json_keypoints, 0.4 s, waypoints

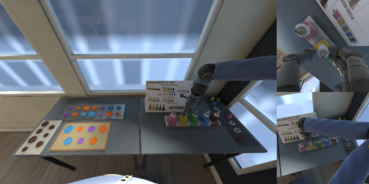R 640 -244 927, 0 0 -100, 85 -52 0, 37, tips 0 -31 177, 15 29 178, -15 29 178. Base. Camera 138 13 1526, 73 17 -66, 23 -97 0
{"arm": {"points": [639.9, -243.3, 1046.6, 615.4, -229.0, 926.5, 664.2, -258.8, 926.6], "thumb": [0.0, -30.6, 176.9], "index": [15.2, 28.8, 177.6], "middle": [-15.2, 29.4, 177.7]}, "base": [0.0, 0.0, 0.000]}

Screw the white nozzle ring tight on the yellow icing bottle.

{"arm": {"points": [639.9, -243.8, 1045.8, 619.3, -231.8, 925.8, 660.0, -256.7, 925.8], "thumb": [0.0, -24.6, 176.9], "index": [15.2, 24.8, 178.2], "middle": [-15.2, 24.9, 178.3]}}
